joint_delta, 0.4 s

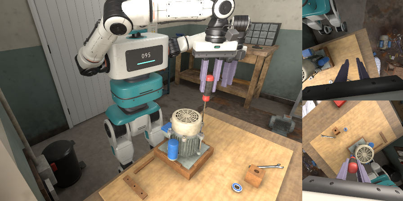R joints 129 -7 -112 58 -44 91 92, 462 62 331, 0 -1 -100, -56 -83 0, 29. L joints 120 61 -100 110 110 -101 50, 400 289 270, 0 0 -100, 0 100 0, 30. Torso joints 389. Base. Camera 808 -420 597, -73 49 -49, 57 82 -2

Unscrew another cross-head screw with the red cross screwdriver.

R462511569500428527041472 L500500500499500500499500 B500500500
